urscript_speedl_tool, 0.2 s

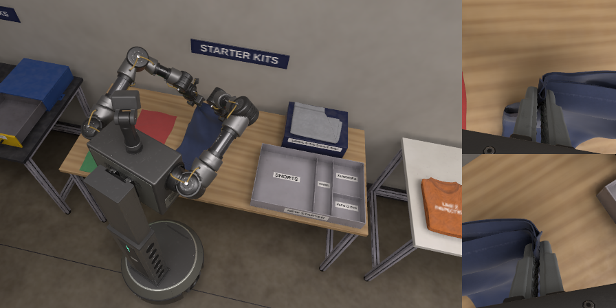R 51 1390 1234, 23 90 37, 85 -1 -53, 4. L -121 1388 1341, 23 90 37, 85 0 -53, 7. Base. Camera 1681, 4 81 58, 100 -5 0

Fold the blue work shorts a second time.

speedl(in_tool([0.056, -0.001, 0.137, 0.01, 0.16, 0.00]), a=5) # right
rq_move(255) # right
speedl(in_tool([0.058, 0.001, 0.140, 0.03, 0.16, 0.00]), a=5) # left
rq_move(245) # left
set_base([0.000, 0.000, 0.00])
